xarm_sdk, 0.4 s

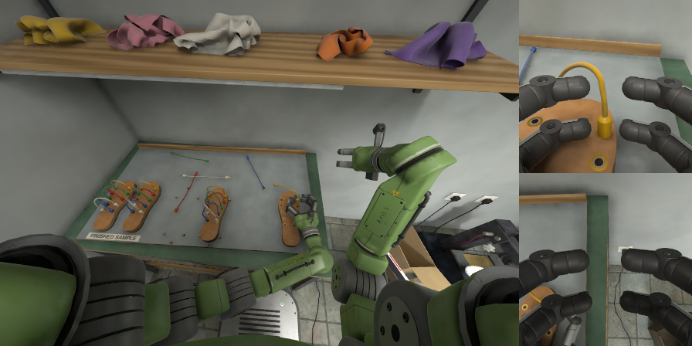R 516 -273 311, 70 0 -71, 0 -100 -1, 21, tips 19 -18 131, 18 19 131, -18 19 131, -18 -19 131. L 506 -139 68, 98 21 -4, 21 -98 -1, 22, tips 19 19 131, 18 -19 130, -18 -18 130, -18 19 130. Base. Camera 108 3 727, 62 4 -78, 6 -100 0
right.set_servo_cartesian([516.0, -273.3, 311.0, -179.5, -44.7, -0.6])
right.set_gripper_position(144)
right.move_thumb(18.7, -18.3, 130.8)
right.move_index(18.4, 19.0, 130.7)
right.move_middle(-18.4, 18.6, 130.7)
right.move_ring(-18.4, -18.8, 131.0)
left.set_servo_cartesian([505.9, -139.0, 68.2, -172.0, -87.6, 4.3])
left.set_gripper_position(146)
left.move_thumb(18.7, 18.8, 130.5)
left.move_index(18.4, -18.8, 130.2)
left.move_middle(-18.4, -18.5, 130.5)
left.move_ring(-18.4, 19.1, 130.3)
base.move(0.0, 0.0, 0.0)

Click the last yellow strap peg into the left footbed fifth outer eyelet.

right.set_servo_cartesian([516.8, -272.3, 308.8, -178.7, -44.0, -2.3])
right.move_thumb(18.7, -18.1, 130.8)
right.move_index(18.4, 19.3, 130.6)
right.move_middle(-18.4, 18.8, 130.9)
right.move_ring(-18.4, -19.1, 131.2)
left.set_servo_cartesian([472.0, -133.5, 113.5, -197.4, -88.4, 29.8])
left.set_gripper_position(145)
left.move_thumb(18.7, 18.4, 130.6)
left.move_index(18.4, -18.8, 130.1)
left.move_middle(-18.4, -18.7, 130.3)
left.move_ring(-18.4, 19.0, 130.1)
base.move(0.0, 0.1, 0.0)
